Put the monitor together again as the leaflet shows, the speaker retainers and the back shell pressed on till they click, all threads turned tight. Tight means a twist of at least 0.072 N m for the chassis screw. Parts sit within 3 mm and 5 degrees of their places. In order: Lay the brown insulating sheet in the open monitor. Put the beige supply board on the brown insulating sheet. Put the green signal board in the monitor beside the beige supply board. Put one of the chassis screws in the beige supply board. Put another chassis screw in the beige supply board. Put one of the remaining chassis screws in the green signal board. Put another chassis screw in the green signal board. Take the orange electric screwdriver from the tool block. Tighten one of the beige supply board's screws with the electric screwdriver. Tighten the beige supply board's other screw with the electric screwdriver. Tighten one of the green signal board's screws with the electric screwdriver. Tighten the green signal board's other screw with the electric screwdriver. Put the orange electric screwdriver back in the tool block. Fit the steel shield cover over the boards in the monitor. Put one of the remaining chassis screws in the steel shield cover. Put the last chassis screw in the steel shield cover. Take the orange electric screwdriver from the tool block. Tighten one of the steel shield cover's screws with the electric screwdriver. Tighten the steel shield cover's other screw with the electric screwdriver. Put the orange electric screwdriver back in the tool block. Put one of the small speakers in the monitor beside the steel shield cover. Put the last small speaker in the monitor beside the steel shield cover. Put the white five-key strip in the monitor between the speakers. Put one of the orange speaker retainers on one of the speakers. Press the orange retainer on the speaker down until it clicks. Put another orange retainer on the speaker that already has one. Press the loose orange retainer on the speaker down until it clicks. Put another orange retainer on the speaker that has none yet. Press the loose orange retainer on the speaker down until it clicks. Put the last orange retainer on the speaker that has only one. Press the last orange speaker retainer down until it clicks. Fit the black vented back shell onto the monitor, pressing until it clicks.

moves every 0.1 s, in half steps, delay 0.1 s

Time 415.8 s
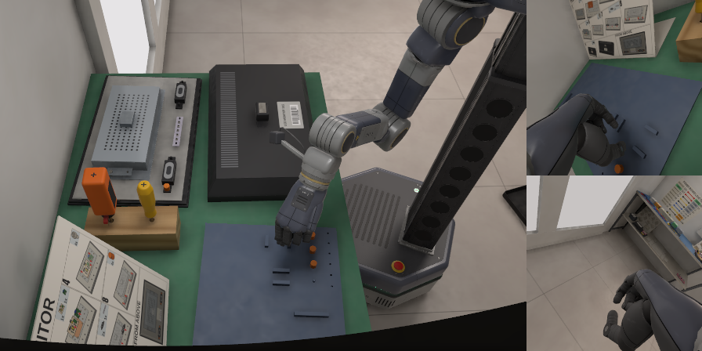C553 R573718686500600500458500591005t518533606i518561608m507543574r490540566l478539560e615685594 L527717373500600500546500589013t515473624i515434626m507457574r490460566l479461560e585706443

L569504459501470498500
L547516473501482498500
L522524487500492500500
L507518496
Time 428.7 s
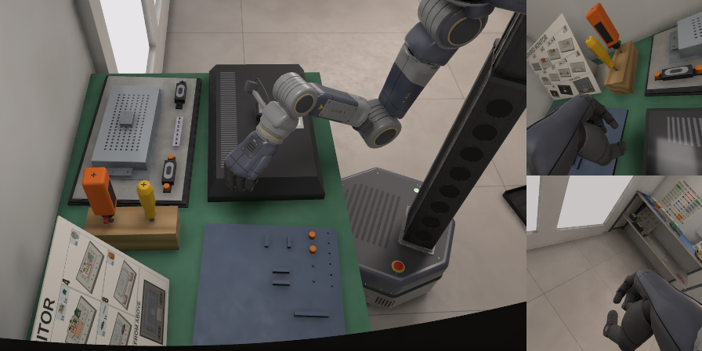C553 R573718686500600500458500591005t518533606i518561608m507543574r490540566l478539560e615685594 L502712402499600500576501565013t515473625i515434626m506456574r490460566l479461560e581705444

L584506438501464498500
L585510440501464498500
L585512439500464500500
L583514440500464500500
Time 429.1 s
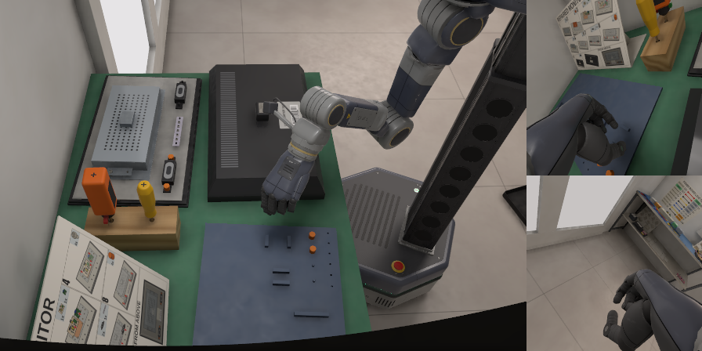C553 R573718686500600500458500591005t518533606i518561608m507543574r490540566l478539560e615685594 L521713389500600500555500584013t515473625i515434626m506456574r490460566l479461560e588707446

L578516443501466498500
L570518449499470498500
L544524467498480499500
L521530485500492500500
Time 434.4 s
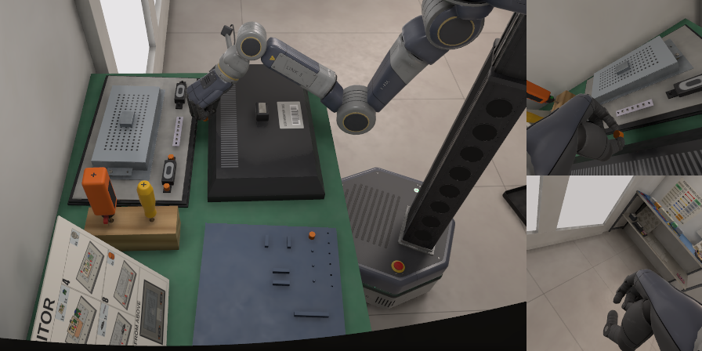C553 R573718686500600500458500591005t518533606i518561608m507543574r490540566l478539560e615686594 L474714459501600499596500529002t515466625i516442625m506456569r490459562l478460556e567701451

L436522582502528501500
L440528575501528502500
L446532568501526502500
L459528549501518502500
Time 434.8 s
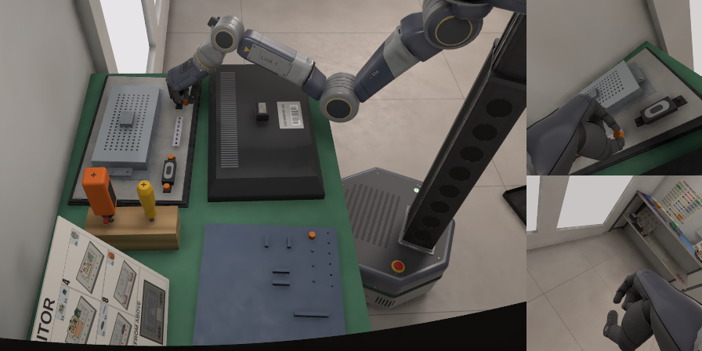C553 R573718686500600500458500591005t518533606i518561608m507543574r490540566l478539560e615686593 L460720476500600499600500508002t515466625i516442625m506456569r490459562l478460556e558695455

L474520532501512502500
L488510513
hold
hold
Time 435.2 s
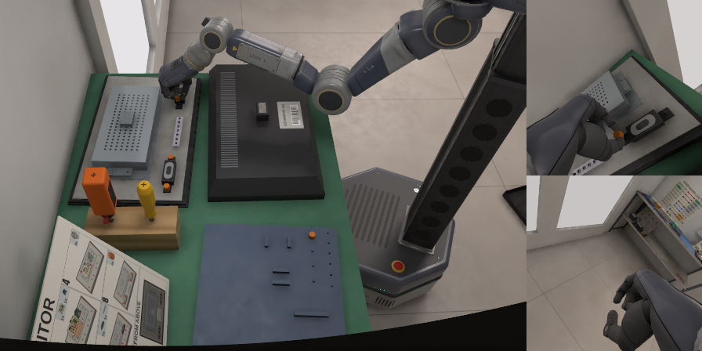C553 R573718686500600500458500591005t518533606i518561608m507543574r490540566l478539560e615686593 L455723483500600500600500500002t515466625i516442625m506456569r490459562l478460556e553691457

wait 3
L501500496
hold
hold
L503498497500502500500
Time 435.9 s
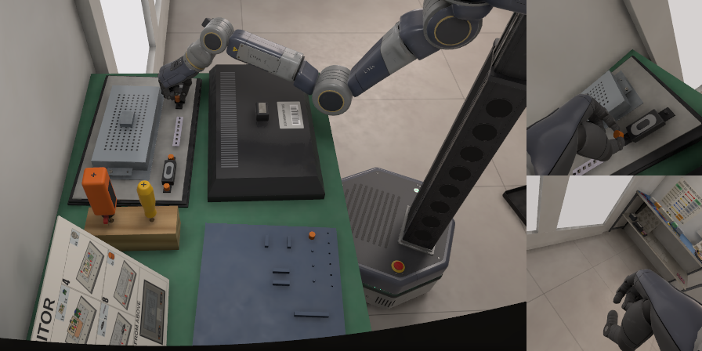C553 R573718686500600500458500591005t518533606i518561608m507543574r490540566l478539560e615686593 L455724483500600500600500501002t515466625i516442625m506456569r490459562l478460556e553691457

hold
hold
L502504499
L504508499
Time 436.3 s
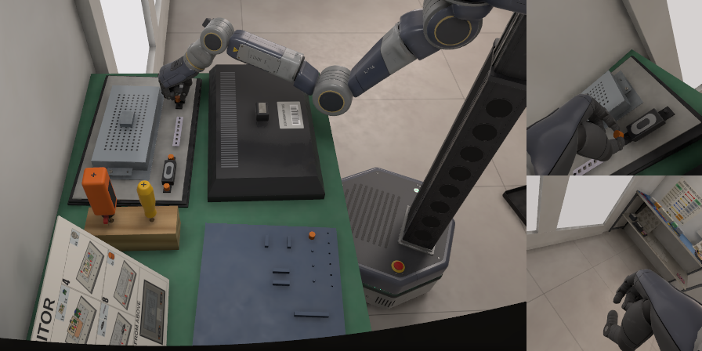C553 R573718686500600500458500591005t518533606i518561608m507543574r490540566l478539560e615686593 L455723482500600500600500500002t515466625i516442625m506456569r490459562l478460556e554691457

L504510499
L502510499
L502510499
L502510499
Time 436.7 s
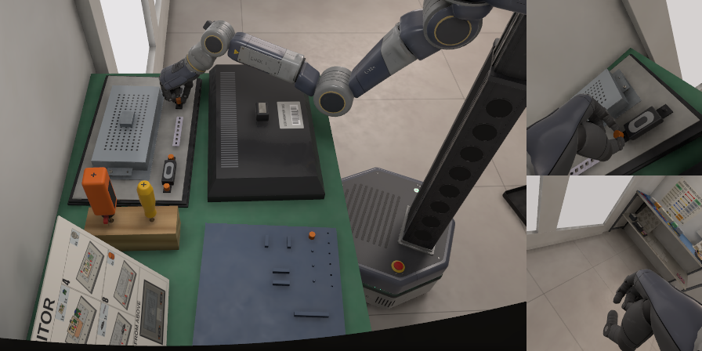C553 R573718686500600500458500591005t518533606i518561608m507543574r490540566l478539560e615686593 L455726483500600500600500500002t515466625i516442625m506456569r490459562l478460556e554692457

L501510498
L501510498
hold
hold
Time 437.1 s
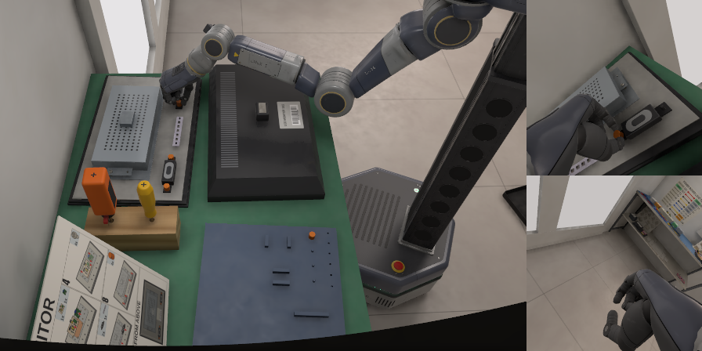C553 R573718686500600500458500591005t518533606i518561608m507543574r490540566l478539560e615686593 L455728483500600500600500500002t515466625i516442625m506456569r490459562l478460556e555692457

hold
Lt500497499i500503499r500500499
Lt501500500i500501500r500500499
Lt500502500i500498500r500500501
Lt500503500i500497500r500500501
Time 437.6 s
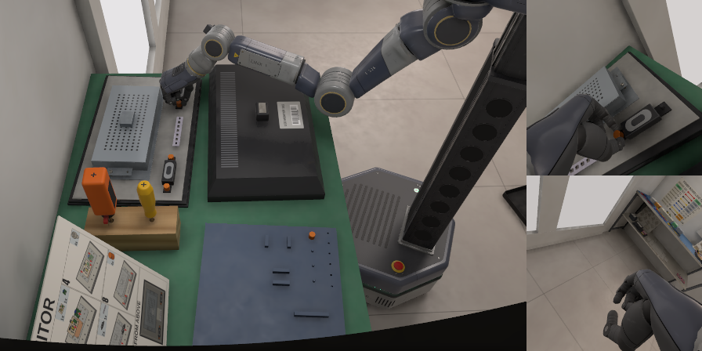C553 R573718686500600500458500591005t518533606i518561608m507543574r490540566l478539560e615686593 L455728483500600500600500500003t515466625i516441626m506456569r490459561l478460556e555692457

Lt500504500i500496500
Lt500504500i499495500m500500501r500500501l500500501
Lm500500502r500500502l500500502
Ll501501502
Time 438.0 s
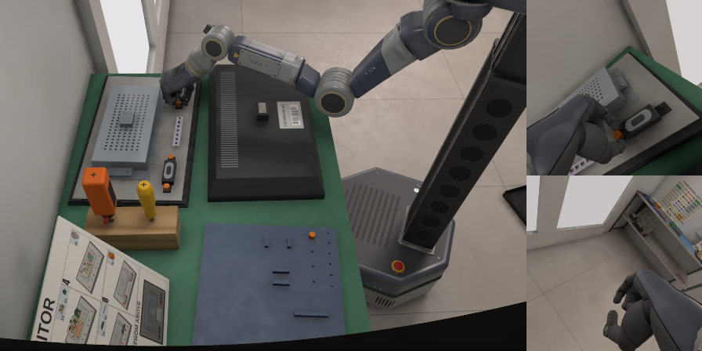C553 R573718686500600500458500591005t518533606i518561608m507543574r490540566l478539560e615686593 L455728483500600500600500500009t515470625i516437626m506456569r490459562l478460556e555692457

Lm500500502r500500502l501501502
Lm500500502r500500502
L502494499m500500502l500500501
L502486499m500500502l500500501
L503482497
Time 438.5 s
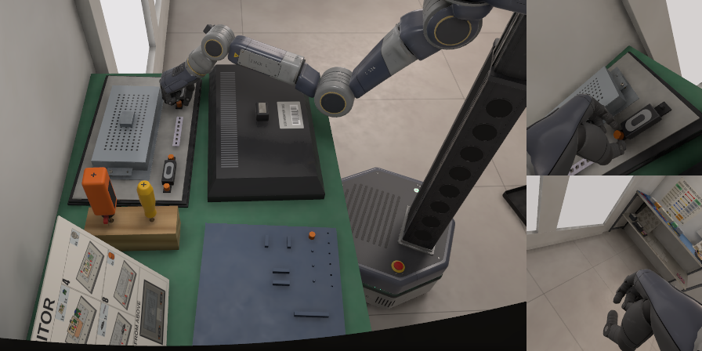C553 R573718686500600500458500591005t518533606i518561608m507543574r490540566l478539560e615686593 L456728483500600500600500500011t515472625i515435626m506456572r490459565l479461559e555692457

L501480496501500498500
L501484496m500500501
hold
L503496497
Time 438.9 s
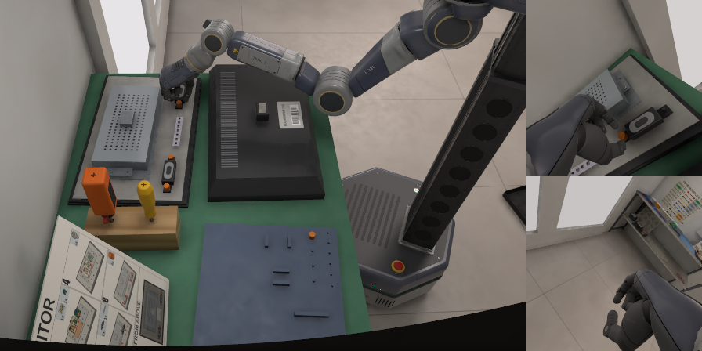C553 R573718686500600500458500591005t518533606i518561608m507543574r490540566l478539560e615686593 L456724483500600500600500500011t515472625i515435626m506456574r490459566l479461559e554691457

Lt500495500i501505500
Lt500494500
L501500498t500494500i501506500
Lt500494500i500506500
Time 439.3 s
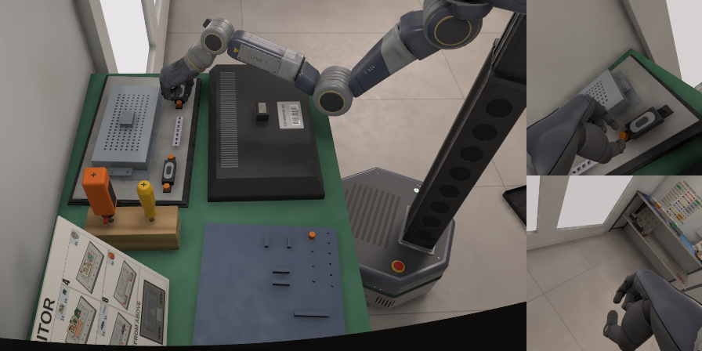C553 R573718686500600500458500591005t518533606i518561608m507543574r490540566l478539560e615686593 L456724482500600500600500500006t515468625i516438626m506456574r490459566l479461559e554691457

Lt500495500i500506500
Lt499495500i500506500
Lt500495500i501506500
Lt500498499i501503499
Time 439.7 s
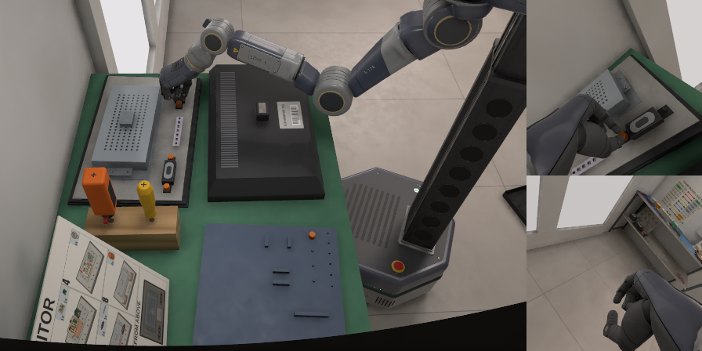C553 R573718686500600500458500591005t518533606i518561608m507543574r490540566l478539560e615686593 L456724482500600500600500500000t515462625i516445626m506456574r490459566l479461559e554691457

L502500499t501489496i502512496m500500499r500500499l500500499
L502506499t502477491i504523490m500500497r500500497l500500498
L501512498t501490498i501506498l501500497
L501514498t500495499i500499500m500500497r500500497
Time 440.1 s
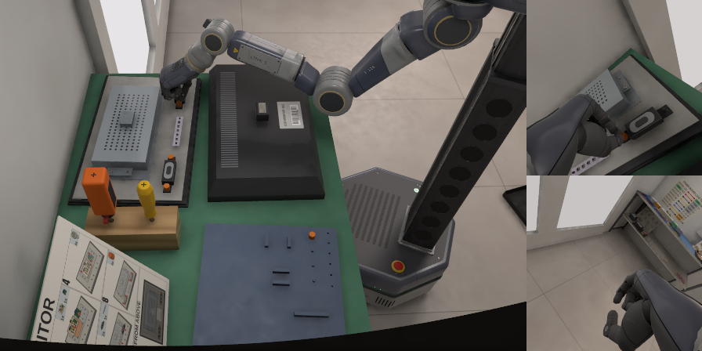C553 R573718686500600500458500591005t518533606i518561608m507543574r490540566l478539560e615686593 L456725483500600500600500500000t515460625i517451625m506456573r490459564l479461559e554692457

L501512498t501497499i500498500m500500498l500499499
L503518497t502482493i502514494
L503522497t504469485i505527485m500500498r500499499l500499499
L503522497t505463481i507533481m500500497r500500497l500499498
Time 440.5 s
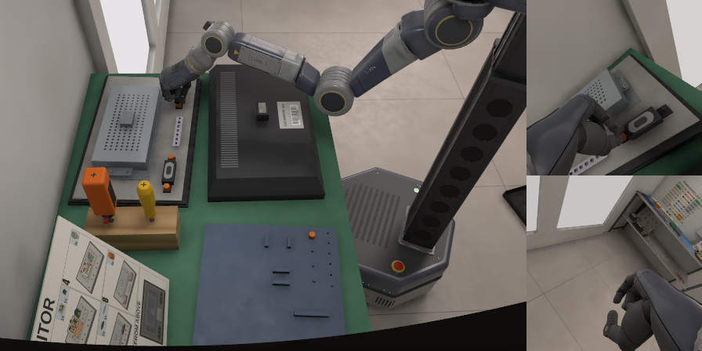C553 R573718686500600500458500591005t518533606i518561608m507543574r490540566l478539560e615686593 L455726483499600500600501500000t514460625i517449625m506456570r490459562l479460556e554692457

Lm500500497
Li507532481m500500497r499500497l500499498
Lt508464482i507533480m500500497r499499497l500499498
Lm500500497l500499498
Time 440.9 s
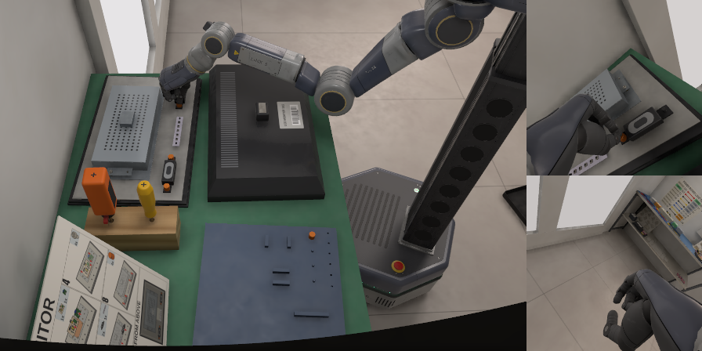C553 R573718686500600500458500591005t518533606i518561608m507543574r490540566l478539560e615686594 L455726483499600500600501500000t511457624i517452625m507456567r490459559l478459554e554692457

Lr500499498l500499498
Lm500499498r500499499
L505524495
L500522494i504517487r500499499
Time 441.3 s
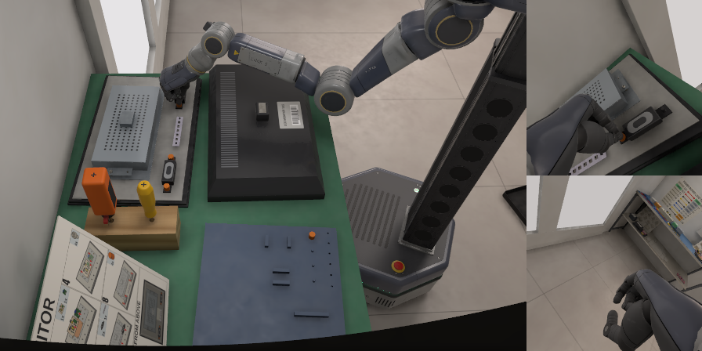C553 R573718686500600500458500591005t518533606i518561608m507543574r490540566l478539560e615686594 L456727483500600500600500500000t508452622i520465619m507456564r490458556l478458552e554692457

L497522495t511471485i503515489l501500499
hold
Li503514490
Lt512472485
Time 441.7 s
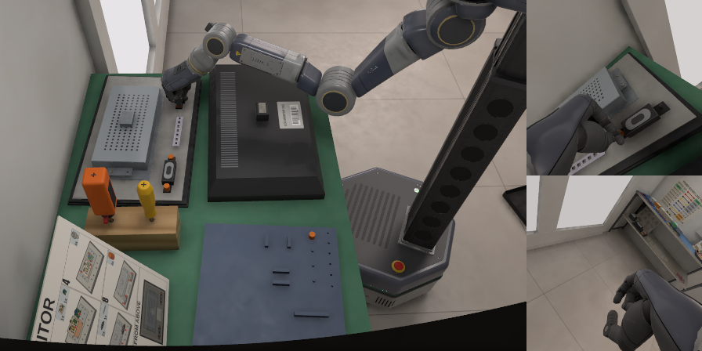C553 R573718686500600500458500591005t518533606i518561608m507543574r490540566l478539560e615685594 L457727483500600500600500500000t507450621i520467618m506455563r490457556l478458551e554692457

hold
Lt510480490i502509494m500499498r500499498l499499498
Lt509488494i501501499
Lt508497499i500493504m500499497r500499498
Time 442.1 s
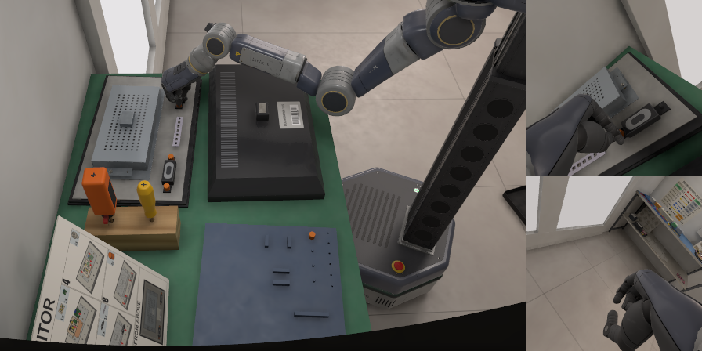C553 R573718686500600500458500591005t518533606i518561608m507543574r490540566l478539560e615685594 L456727483500600500600500500000t507450621i520466618m506454563r490457555l478458550e554692457

L497512497t507504501i499488506m500500498
L497498495m500502502r500501502l501501502
L505480491502498501500t507504501i500491503m500502504r500500503l500500502
L514458479502492501500t506510502i499484505m500502507r500501503l501502504
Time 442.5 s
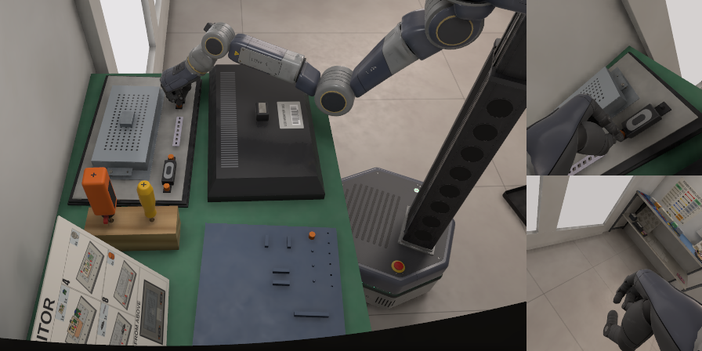C553 R573719686500600500458500591005t518533606i518561608m507543574r490540566l478539560e615686594 L456727483501600499600499500000t508452621i519460621m506454561r490457554l477457549e554692457

L533446463500486500500t505519503i498476506m500501508r500502505l501503506
L551448444500478500500t504522502i498474505m500500506r500502506l501502505
L563456428500472500500i499480503m500500506
L567468421500470500500t502508500i499488499m500500505l500500502
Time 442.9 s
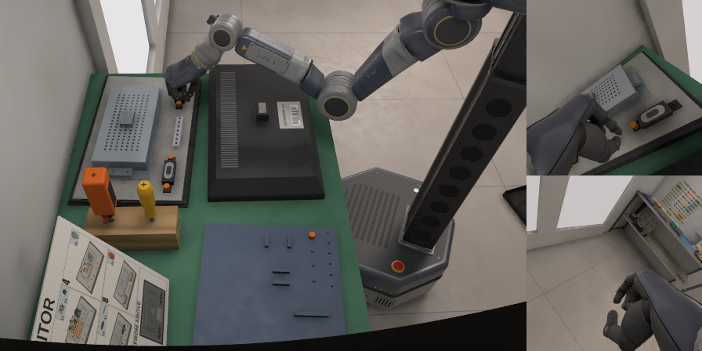C553 R573718686500600500458500591005t518533606i518561608m507543574r490540566l478539560e615686594 L462717475500600500599500510003t512467623i518442627m506456570r490459560l478460555e558695455

L569480417501470498500i499495499r500500502
L569490417501470498500t501500501r500500502l500500502
L571494416499470498500t501499501i499500500r500500502
L571498416499470498500r500500502
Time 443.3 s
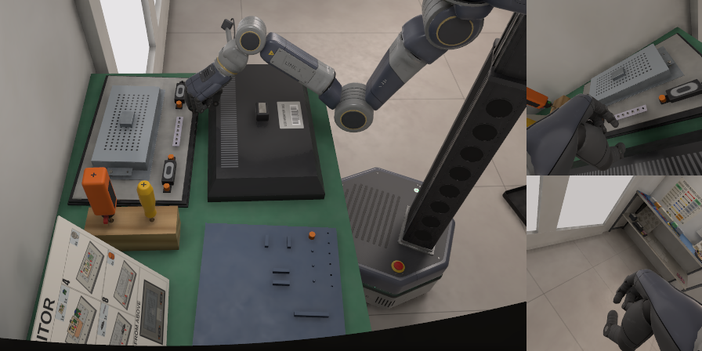C553 R573718686500600500458500591005t518533606i518561608m507543574r490540566l478539560e615686594 L476712458499600501595500532016t514475623i517432626m506456575r490459563l478460557e568701452

L571500416500470500500i499501499l501500501
L571502416500470500500r500500502
L571502416499470498500r500501501l501501501
L571500416499470498500i499500500
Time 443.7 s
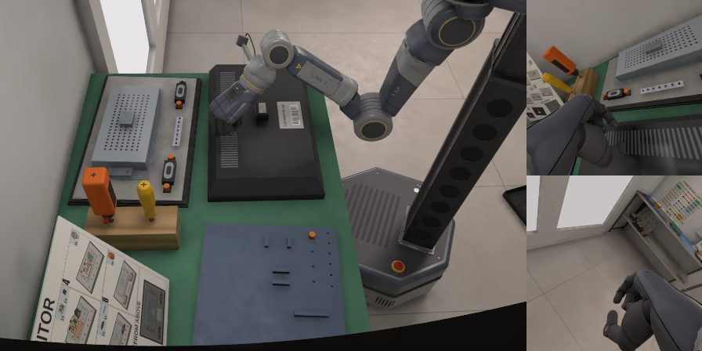C553 R573718686500600500458500591005t518533606i518561608m507543574r490540566l478539560e615686594 L492712440499600500585501553014t514474624i516433625m506456575r490459565l479460559e579705449

L571500416500470500500t501499500
L569500417500470500500
L570500418501470498500
L571500416501470498500
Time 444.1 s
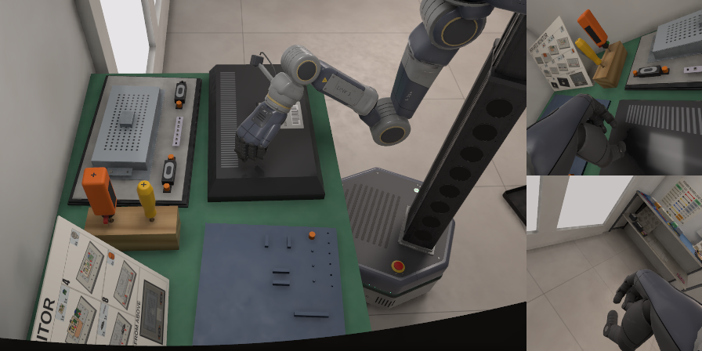C553 R573718686500600500458500591005t518533606i518561608m507543574r490540566l478539560e615686594 L507712423499600500571500570014t515473624i515433626m506456575r490460566l479461559e588707448

L569502415498470499500
L570504418498470499500
L570508418500470500500
L569510417500470500500
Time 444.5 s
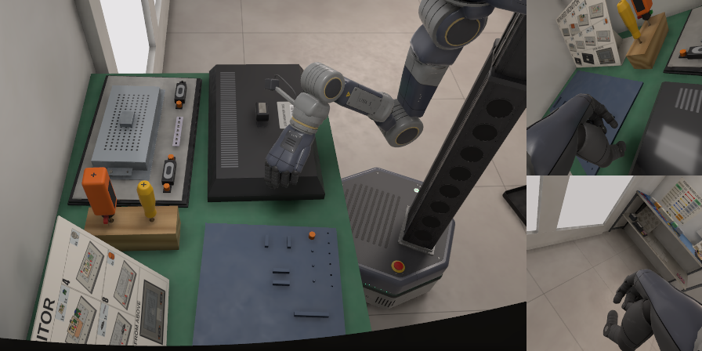C553 R573718686500600500458500591005t518533606i518561608m507543574r490540566l478539560e615686594 L522712405500600500553500585013t515473624i515433626m506456575r490460566l479461559e595708448

L567516421500472500500
L564522426500474500500
L551528442498478499500
L529530464498488499500
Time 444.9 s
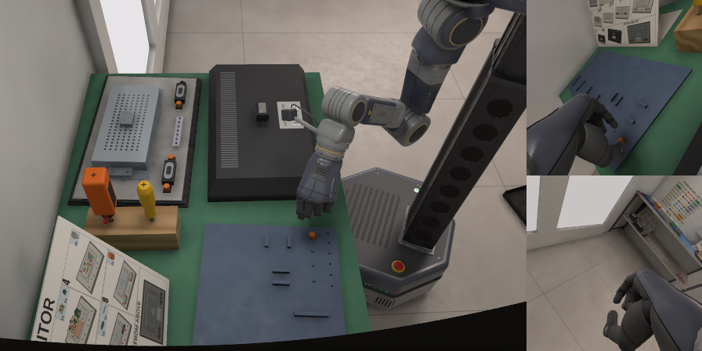C553 R573718686500600500458500591005t518533606i518561608m507543574r490540566l478539560e615685594 L537715388499600501534500594013t515473624i515433626m506456575r490460566l479461559e599708449

L513526485500494500500
L503514497500498500500
hold
hold
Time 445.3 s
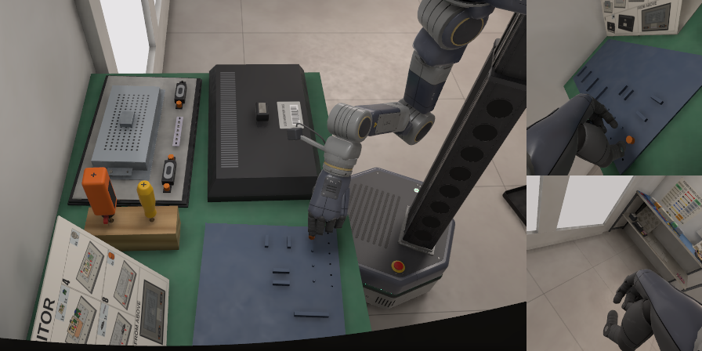C553 R573718686500600500458500591005t518533606i518561608m507543574r490540566l478539560e615685594 L540721383499600500528500596013t515473624i515433626m506456575r490460566l479461559e602708450

hold
hold
L501516498
L502532499501500498500
L502538499
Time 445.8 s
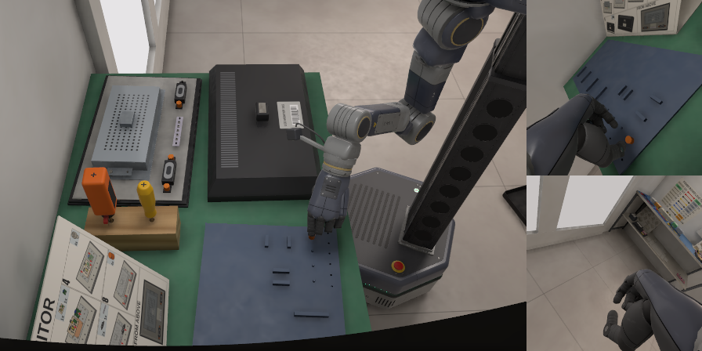C553 R573718686500600500458500591005t518533606i518561608m507543574r490540566l478539560e615685594 L540722383500600500528500596013t515473624i515433626m506456575r490460566l479461559e602708451

L502536499
L502534499
L501528498
L501516498
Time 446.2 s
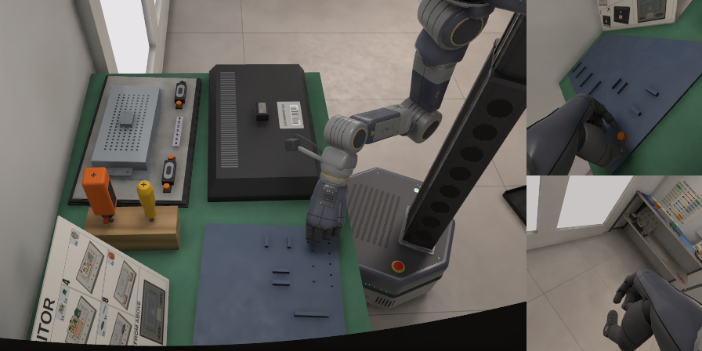C553 R573718686500600500458500591005t518533606i518561608m507543574r490540566l478539560e615685594 L541730383501600500528500596013t515473624i515433626m506456575r490460566l479461559e606708452

hold
hold
Lt500498500i500504500
Lt500497500i500505500
Li500505500
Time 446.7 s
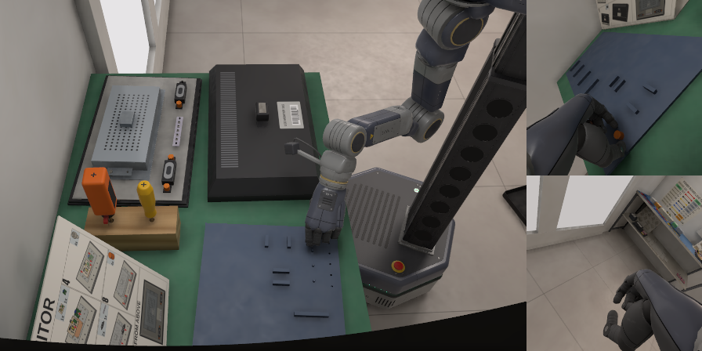C553 R573718686500600500458500591005t518533606i518561608m507543574r490540566l478539560e615685594 L540732383500600500528500596013t515473624i515434626m506456575r490460566l479461559e607708452

Lt500497500i501505500
Lt500497500i501505500
Li501505500
Lt500497501i501506500
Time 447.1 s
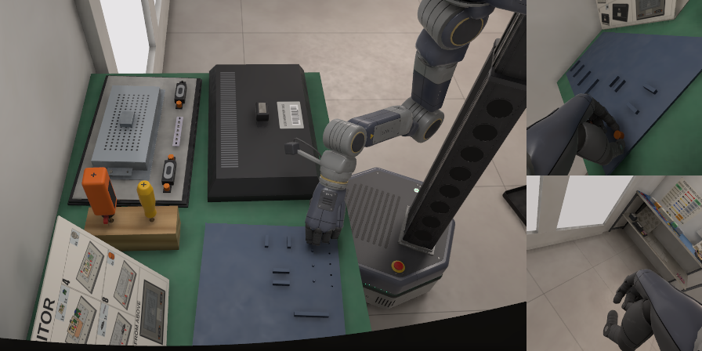C553 R573718686500600500458500591005t518533606i518561608m507543574r490540566l478539560e615685594 L540732383500600500528500596006t515469624i516440626m506456575r490460566l479461559e607708452

Lt500497501
Lt500497499i500504498m500500499
Li500504498m500500497r500500498l500500498
Lt500497498r500500497
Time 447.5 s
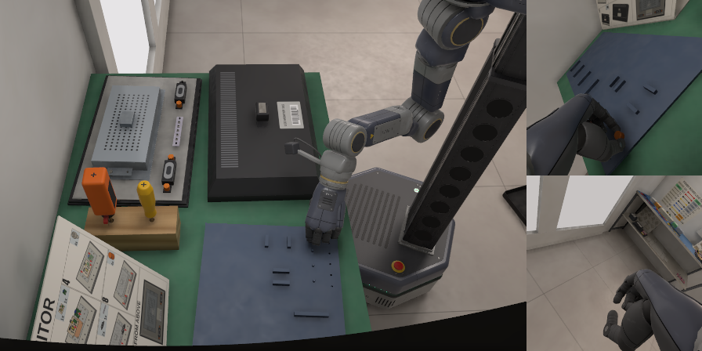C553 R573718686500600500458500591005t518533606i518561608m507543574r490540566l478539560e615685594 L540732383500600500528500596003t515468625i516443626m506456575r490460566l479461559e607708452

Lm500500497l500500497
Lm500500497r500500497
Lm500500497r500499498l500499498
hold
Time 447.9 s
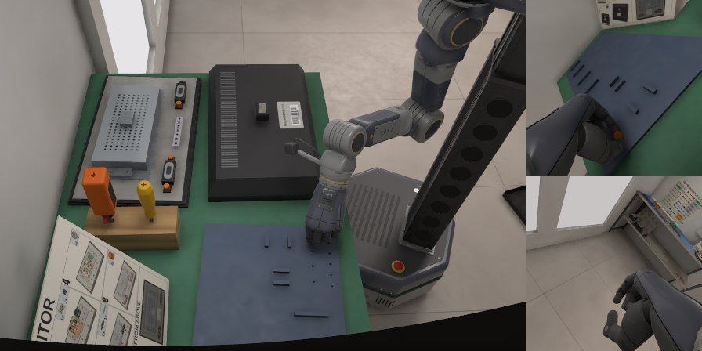C553 R573718686500600500458500591005t518533606i518561608m507543574r490540566l478539560e615685594 L540732383500600500528500596004t515468624i516443626m507456571r490460563l479461557e607708452

L502498501
L502484501
L499468502
L490456514500506500500
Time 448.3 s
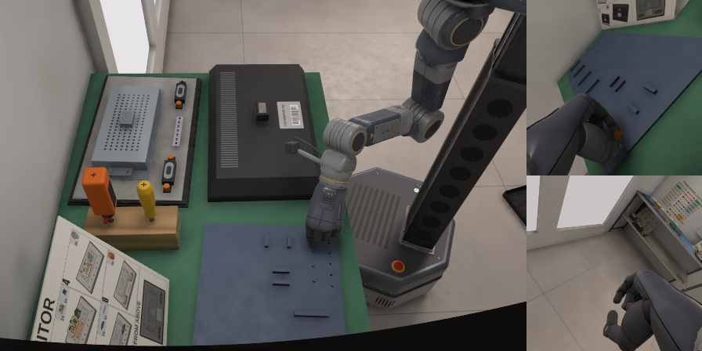C553 R573718686500600500458500591005t518533606i518561608m507543574r490540566l478539560e615685594 L540730383500600500529500596003t515468624i516443626m507456569r490459561l478460555e607708452

L479452530500512500500
L463452552502518501500
L449456571502522501500
L442464582500526500500
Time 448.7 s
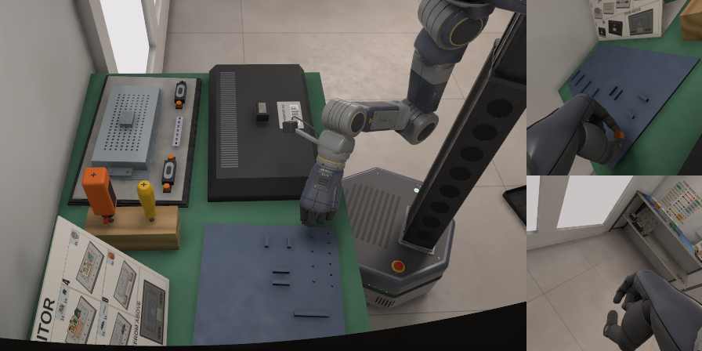C553 R573718686500600500458500591005t518533606i518561608m507543574r490540566l478539560e615685594 L536720390500600500536500593004t515468624i516443626m507456569r490459561l478460555e603708450

L441474585500528500500
L439482585500528500500
L439490587502526501500
L439496587502526501500
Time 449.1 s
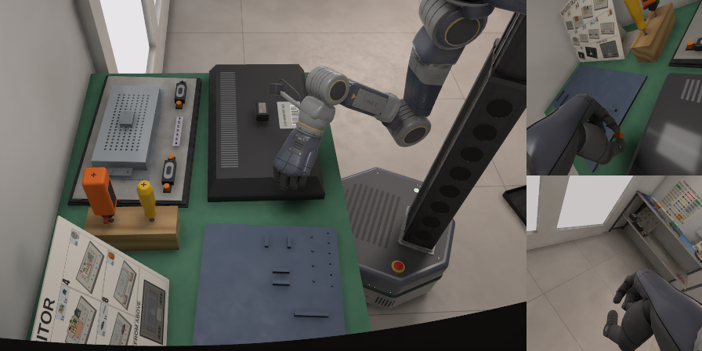C553 R573718686500600500458500591005t518533606i518561608m507543574r490540566l478539560e615685594 L522714409500600499554501584004t515468624i516443626m507456569r490459561l478460555e598708449

L439498587502526501500
L439500587502526501500
L438500589500526500500
L438498589500526500500e455492498
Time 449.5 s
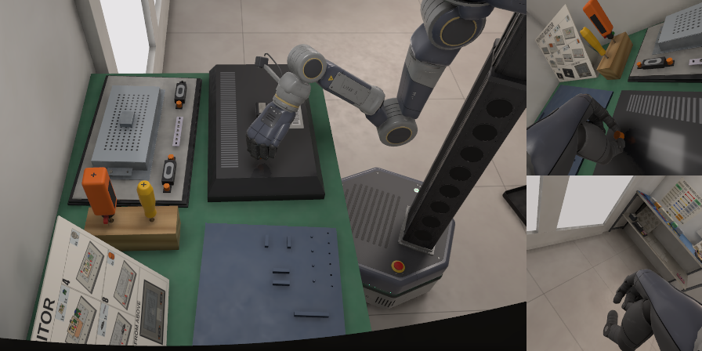C553 R573718686500600500458500591005t518533606i518561608m507543574r490540566l478539560e615686594 L509714428500600500569500572003t515468624i516443626m507456569r490459561l478460555e591708449

L439498587502528501500
L439500585502528501500
L438500589501526502500
L439498587501526502500
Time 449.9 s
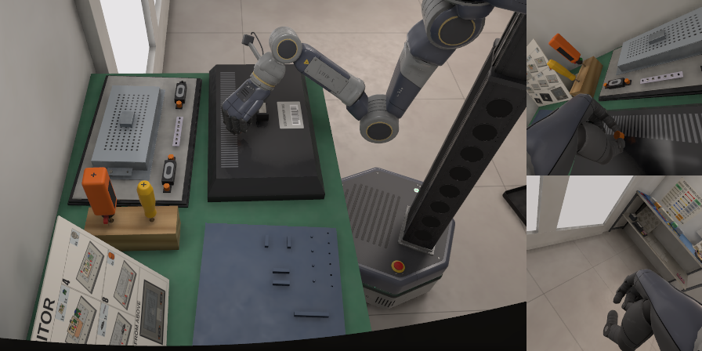C553 R573718686500600500458500591005t518533606i518561608m507543574r490540566l478539560e615685593 L495714448501600500583499556003t515468624i516443626m507456569r490459561l478460555e581705449

L439498587502526501500
L439500587502526501500
L439500587499526502500
L439504587499528502500
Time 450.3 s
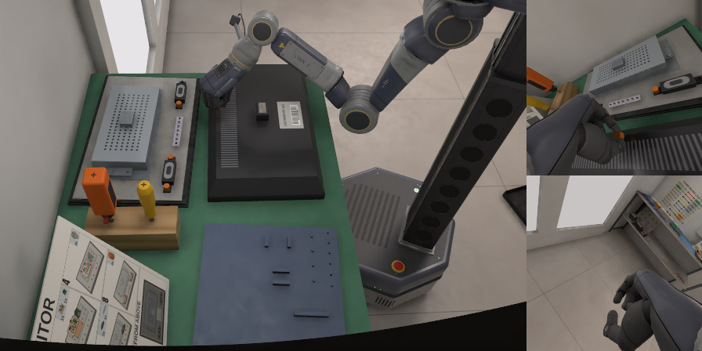C553 R573718686500600500458500591005t518533606i518561608m507543574r490540566l478539560e615685593 L481714468501600500592499539003t515468624i516443626m507456569r490459561l478460555e569701453

L439510587502528501500
L439518585502526501500
L440522583501526502500
L445528578501526502500
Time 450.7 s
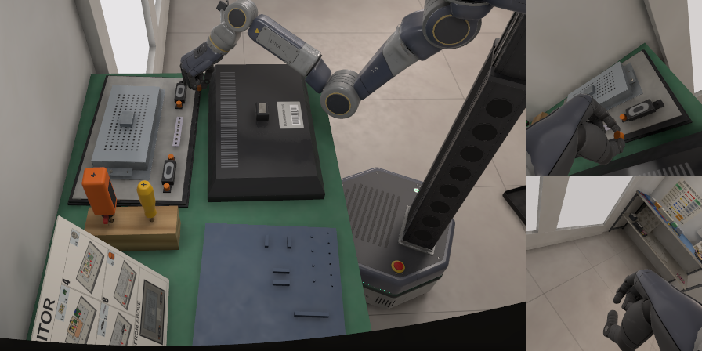C553 R573718686500600500458500591005t518533606i518561608m507543574r490540566l478539560e615685593 L467716487501600499598499520003t515468624i516443626m507456569r490459561l478460555e558694459

L450530569501524502500
L463526552501518502500
L476518533501512502500
L490508514
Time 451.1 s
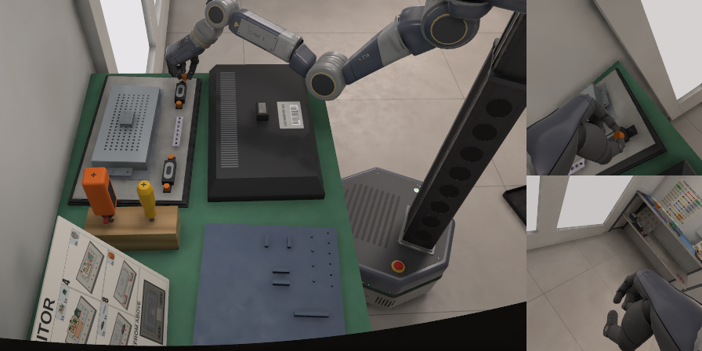C553 R573719686500600500458500591005t518533606i518561608m507543574r490540566l478539560e615685593 L457722503501600499600499503003t515468624i516443626m507456569r490459561l478460555e550686465

L498502501
hold
hold
hold
L501504496
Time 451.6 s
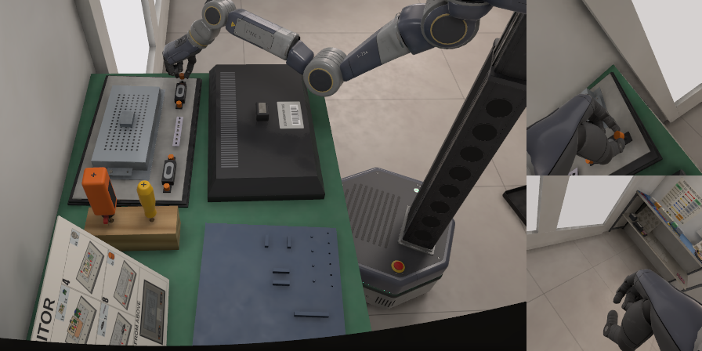C553 R573718686500600500458500591005t518533606i518561608m507543574r490540566l478539560e615686593 L455724505500600500600500500003t515468624i516443626m507456569r490459561l478460555e549685466

L501508496
L501510496
L501508498
L501510498t501496499m500500499r499500499
